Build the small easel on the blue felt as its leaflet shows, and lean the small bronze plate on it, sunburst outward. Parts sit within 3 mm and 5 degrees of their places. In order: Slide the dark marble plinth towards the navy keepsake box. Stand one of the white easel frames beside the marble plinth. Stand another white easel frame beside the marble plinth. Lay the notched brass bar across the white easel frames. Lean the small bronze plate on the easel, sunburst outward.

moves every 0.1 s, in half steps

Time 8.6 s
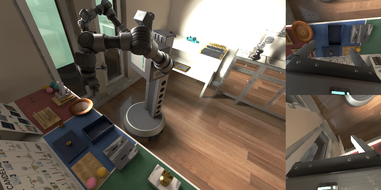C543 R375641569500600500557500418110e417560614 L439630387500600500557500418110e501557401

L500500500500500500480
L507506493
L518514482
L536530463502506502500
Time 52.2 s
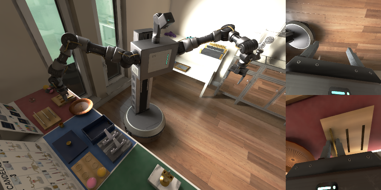C543 R349704446500600500421500561018e388586468 L695653470500600500568500427090e675577528

hold
hold
R500500500
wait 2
R500482500
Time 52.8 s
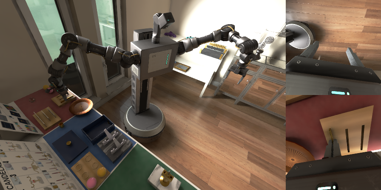C543 R349703446500600500421500561003e388586468 L695653470500600500568500427090e675577528

R500460498
R504430487
R510416468
R520414431
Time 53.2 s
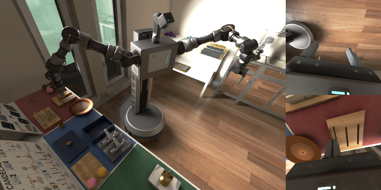C543 R350690442499600500421500561003e392577467 L695653470500600500568500427090e675577528

R527430396e521464455
R534450371
R535468365502502498500
R541480364502512498500
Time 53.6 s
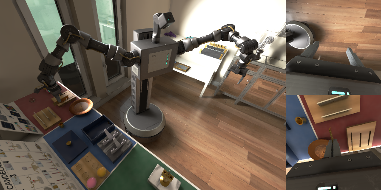C543 R356680420500600501421500562003e396572456 L695653470500600500568500427090e675576528

R548486365500524500500
R554490368500540500500
R561494373500552500500
R569500376502560500500
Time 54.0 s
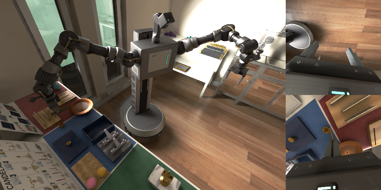C543 R368678391501600501444499583003e398576440 L695653470500600500568500427090e675576528

R576504384502562500500
R583506389502564500500
R587506392500566500500
R590508400500562500500
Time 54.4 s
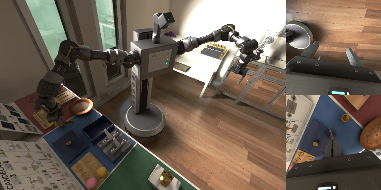C543 R385680369501600503485498599003e402585425 L695653470500600500568500427090e675576528

R593506406500560500500
R600504413500560500500
R608500416500564500500
R619494424500564500500
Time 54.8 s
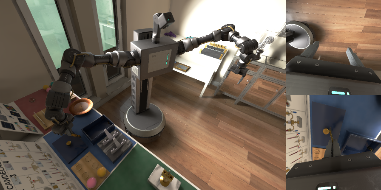C543 R405681352501600503528497596003e411590411 L695653470500600500568500427090e675576528

R627488436500564500500
R635480451500558500500
R641472466500550500500
R647472480500536498500 L500500502
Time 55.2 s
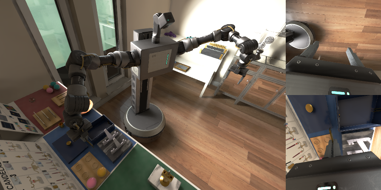C543 R431677343501600503562497578003e422588401 L695653470500600500568500427090e675576527

R646478490498520498500
R625500498
R596524506
R560538511500500498500
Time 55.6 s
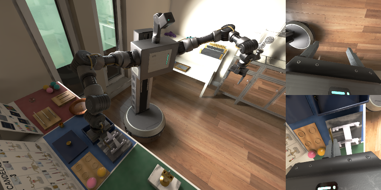C543 R454679344502600502567497574003e431586396 L695654470500600500568500427090e675576528

R531534508
R511520505
R502508504
hold
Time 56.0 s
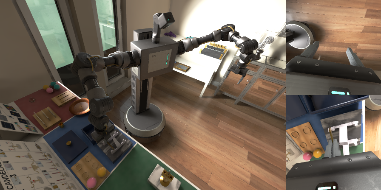C543 R456683345502600502567497574003e431588395 L695653470500600500568500427090e675576528

L500500500
hold
hold
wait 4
R502498500
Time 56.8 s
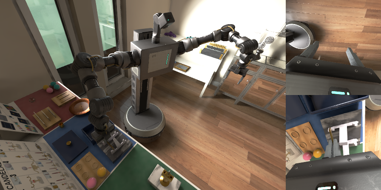C543 R456683345502600502567497574003e431588395 L695653470500600500568500427090e675576528

hold
hold
hold
R500512502
R500524502
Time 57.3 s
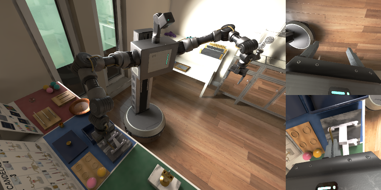C543 R457684345502600502567497574003e431588395 L695653470500600500568500427090e675576528

R500526502
R500522500
R500522500
R500524500
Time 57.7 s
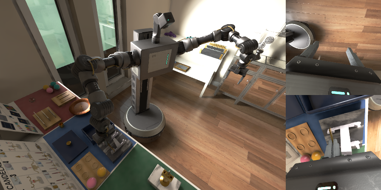C543 R457689345502600502567497574003e432591394 L695653470500600500568500427090e675576528

R500522500
R500520500498500500500
hold
R500500502498500500500
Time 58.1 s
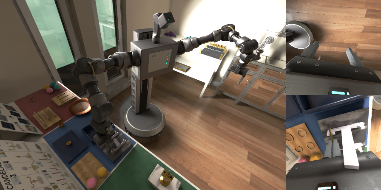C543 R457693345502600502567497574003e432592393 L695653470500600500568500427090e675576528

hold
hold
hold
R500498500500500500517
hold
